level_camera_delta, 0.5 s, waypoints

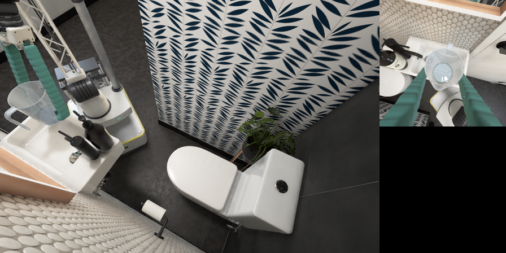R -540 632 401, -10 93 -35, -95 2 32, 114. Camera 1170, 5 88 47, 100 -6 0

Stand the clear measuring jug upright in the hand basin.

R482527471498505504492
